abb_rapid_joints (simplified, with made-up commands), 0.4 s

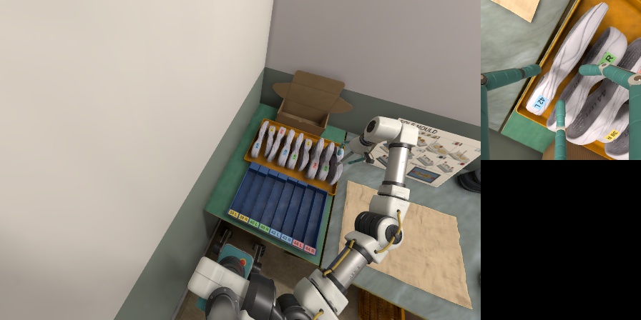R joints 107 31 -71 39 -108 103 94, 789 -318 130, 6 -5 -100, -3 100 -5, 62, tips 0 -39 200, 32 18 200, -32 18 200. Torso joints 189. Base. Camera 227 19 905, 40 19 -90, 41 -91 -1
MoveAbsJ [107.3,30.9,-70.9,38.7,-108.0,103.4,93.5], v10, fine, tool0;
g_MoveTo 61.9;
Set_thumb [0.0,-38.8,199.6];
Set_index [31.8,18.0,199.6];
Set_middle [-31.9,18.0,199.6];
Set_torso [189.4];
Set_base [0.0,0.0,0.0];

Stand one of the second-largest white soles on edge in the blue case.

MoveAbsJ [106.9,31.1,-70.8,39.2,-108.1,102.7,93.8], v10, fine, tool0;
g_MoveTo 44.0;
Set_thumb [0.0,-33.2,198.4];
Set_index [27.2,15.7,198.4];
Set_middle [-27.2,15.7,198.4];
Set_base [0.0,-0.2,0.0];
